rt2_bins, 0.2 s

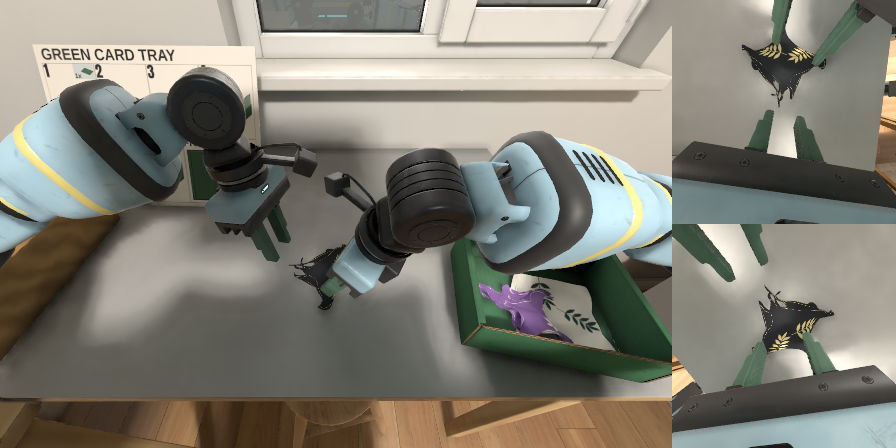R 464 -6 811, 21 37 -90, 86 -51 -2, 51. L 498 93 842, -9 -19 -98, -95 32 2, 30. Base. Head 0 46. Camera 241 0 1152, 70 0 -72, 0 -100 0

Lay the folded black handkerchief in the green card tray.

0 132 123 135 125 129 140 146 128 133 131 125 128 140 186 128 128 128 128 128
